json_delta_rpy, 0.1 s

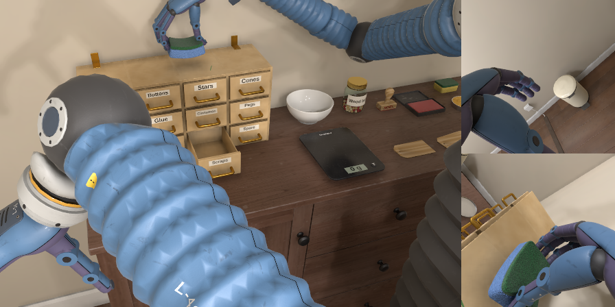R 475 -760 306, 5 -17 -98, 100 1 5, 85, tips 15 -10 141, 23 91 142, 6 90 142, -10 85 138. L 799 -14 350, 0 0 -100, -100 0 0, 116, tips 15 27 139, 23 -111 142, 6 -111 142, -10 -112 137. Camera 684 309 753, -24 -76 -60, -95 30 0

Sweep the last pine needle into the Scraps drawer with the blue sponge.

{"right": {"position": {"x": -2.5, "y": 1.4, "z": -0.6}, "grip": 0.61}, "left": {"position": {"x": 0.0, "y": -0.1, "z": 0.0}}}
